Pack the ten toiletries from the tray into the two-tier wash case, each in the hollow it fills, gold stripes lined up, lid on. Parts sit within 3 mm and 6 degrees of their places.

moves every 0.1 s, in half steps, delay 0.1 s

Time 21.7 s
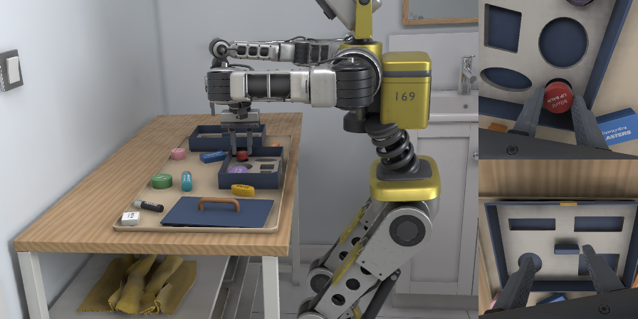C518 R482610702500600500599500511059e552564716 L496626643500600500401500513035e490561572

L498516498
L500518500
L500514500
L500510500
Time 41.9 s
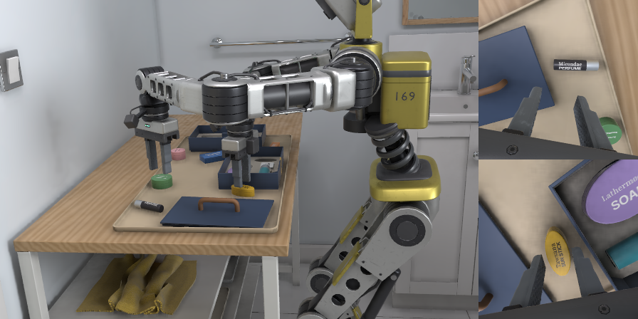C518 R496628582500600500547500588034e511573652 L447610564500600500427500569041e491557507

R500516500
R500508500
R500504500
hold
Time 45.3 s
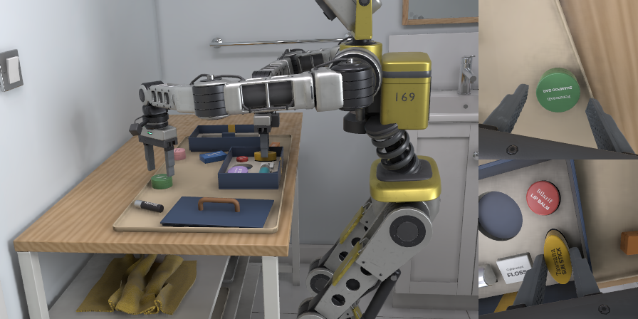C518 R513628640500600500514500599029e540572707 L441625605500600500427500569072e483564547

R500510500 L500526500
L500520500
L500512500
L500506500
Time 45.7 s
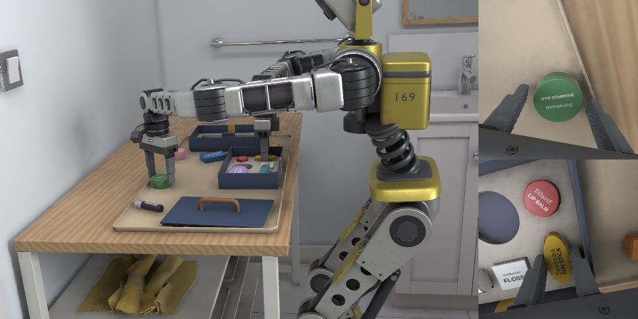C518 R513630640500600500514500599029e541573707 L441630605500600500427500569072e484566548

hold
hold
L500498500
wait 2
R500500500500500500510 L500500500500500500482
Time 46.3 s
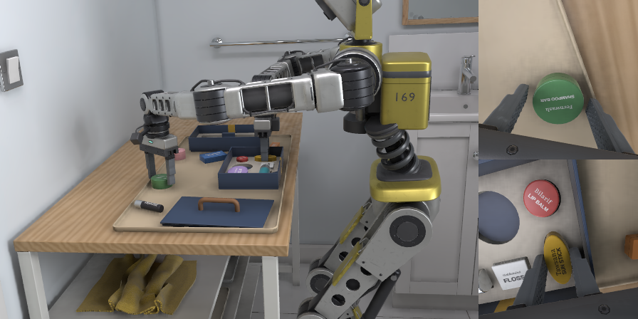C518 R513630640500600500514500599029e541573707 L441631605500600500427500569072e484567548

R500500500500500500508
hold
hold
R500492500 L500490500
R500478500 L502472500500500500496
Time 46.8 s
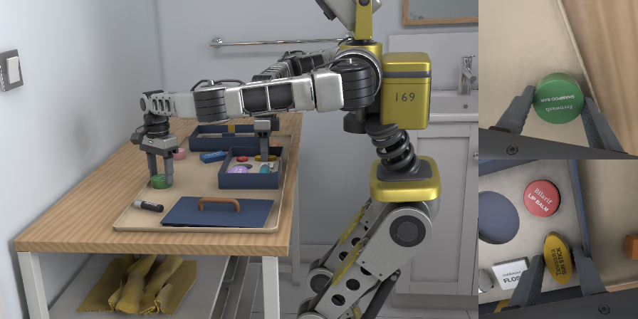C518 R513630640500600500514500599037e541573707 L441631605500600500427500569057e484567548

R500458502 L511446505
R500438504 L531426513500502498500
R492444517 L556432522500506498500
R480468538 L583462533500508500500
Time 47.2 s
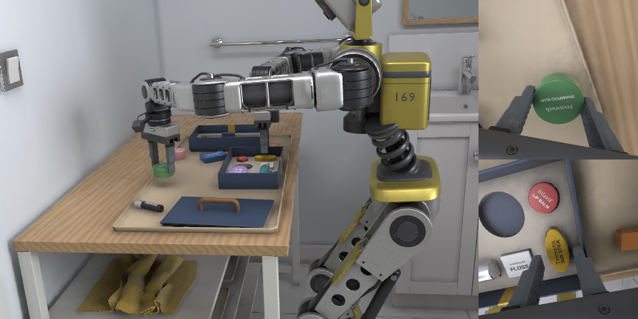C518 R513622641500600500514500599037e540569708 L444621607500600500428500569057e483562546

R464490568 L602490542500508500500
R451498597 L610498544500508500500
R441500616 L612500545500508498500
R438500622502498500500 L612502547500510498500
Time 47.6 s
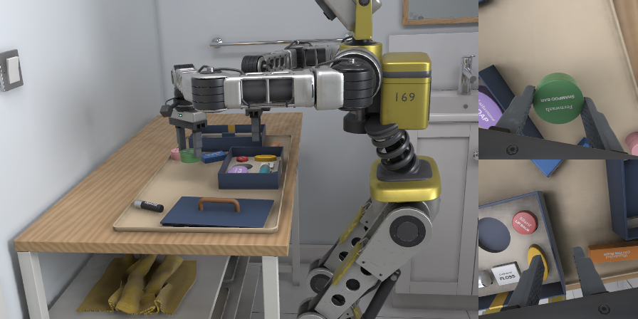C518 R506618655500600500514500599037e548566713 L464616615499600500432499573057e483559545

R438502624 L610502544500510498500
R438500624 L604502542500508498500
R441500614 L587508536500506500500
R449500597 L562522525500506500500
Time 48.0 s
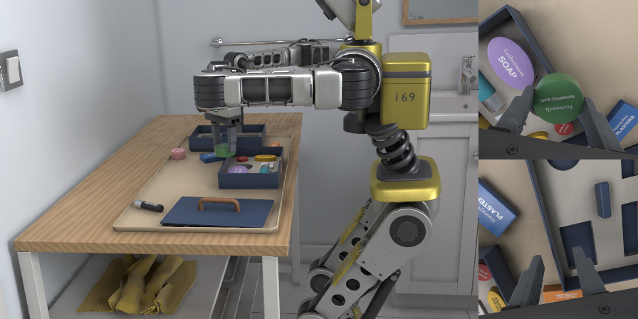C518 R493618681501600500513500599037e555565717 L487616624500600500437500578057e484559552

R464500568 L535534514
R478500538 L513540506
R490500515 L504534502
L500524500
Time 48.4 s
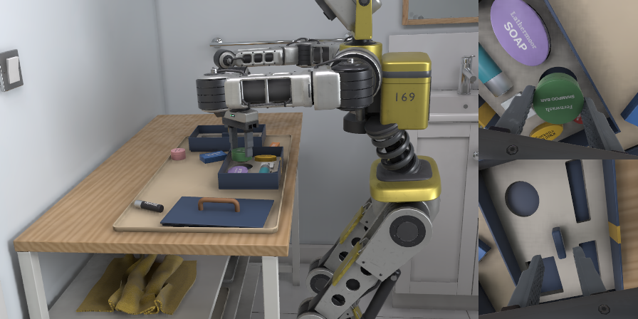C518 R485618697500600500513500599037e554565717 L496624628500600500439500579057e485564557

L500512500
R500500498500498500500
hold
R498500500500500500500
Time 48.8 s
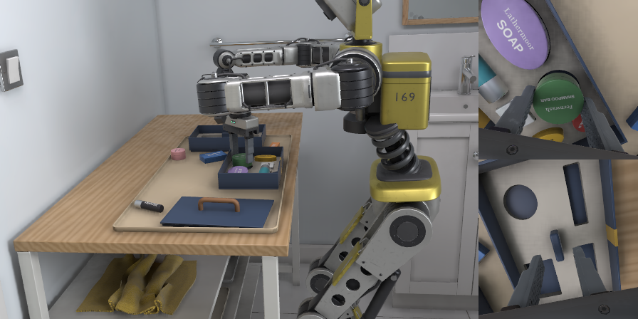C518 R485618697500600500512500599037e554565717 L496626628500600500439500579057e485564557

hold
R500500500
R500508500 L500502500
R500520500 L500506500
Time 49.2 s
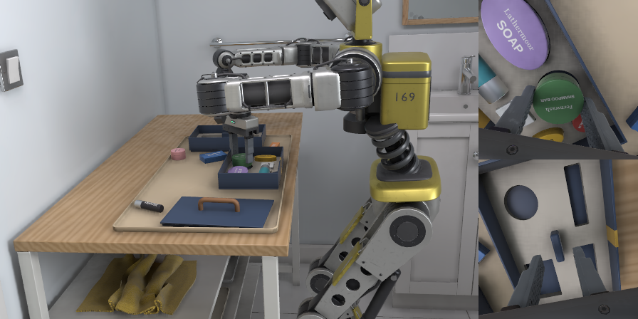C518 R485618697500600501512499599037e554565717 L496626628500600500439500579057e485564556

R500536500 L500512500
R500548500 L500518500
R500544500 L500518500
R500528500 L500512500
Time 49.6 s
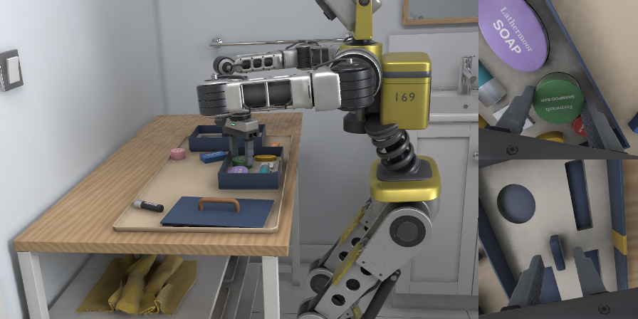C518 R485624697500600500512499599037e554567716 L496628628500600500439500579057e485566557

R500514500 L500506500
hold
hold
hold
